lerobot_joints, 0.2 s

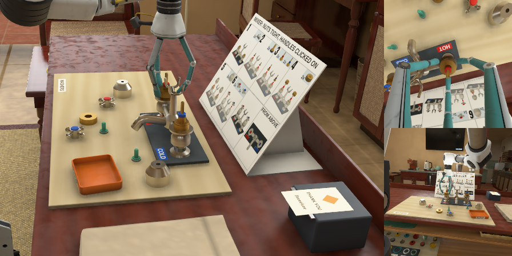R joints 56 25 -44 56 -132 95 160, 663 -200 106, 0 0 -100, 79 61 0, 54, tips 0 -34 199, 30 16 199, -29 17 200. Torso joints 434. Base. Camera 298 -1375 626, 31 83 -45, 94 -33 6
{"j1.pos": 56.2, "j2.pos": 24.5, "j3.pos": -44.0, "j4.pos": 56.5, "j5.pos": -132.3, "j6.pos": 94.5, "j7.pos": 159.9, "grip.pos": 31, "thumb_x.pos": 0.0, "thumb_y.pos": -33.5, "thumb_z.pos": 199.1, "index_x.pos": 29.6, "index_y.pos": 16.3, "index_z.pos": 198.9, "middle_x.pos": -28.7, "middle_y.pos": 17.3, "middle_z.pos": 200.0, "t1.pos": 434.3, "forward.pos": 0.0, "left.pos": 0.0, "turn_left.pos": 0.0}

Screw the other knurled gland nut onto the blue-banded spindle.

{"j1.pos": 57.0, "j2.pos": 25.1, "j3.pos": -43.9, "j4.pos": 58.1, "j5.pos": -131.7, "j6.pos": 96.3, "j7.pos": 160.6, "grip.pos": 31, "thumb_x.pos": 0.0, "thumb_y.pos": -33.7, "thumb_z.pos": 199.0, "index_x.pos": 29.8, "index_y.pos": 16.4, "index_z.pos": 198.9, "middle_x.pos": -29.0, "middle_y.pos": 18.0, "middle_z.pos": 200.0, "t1.pos": 434.4, "forward.pos": -0.2, "left.pos": 0.0, "turn_left.pos": 0.0}
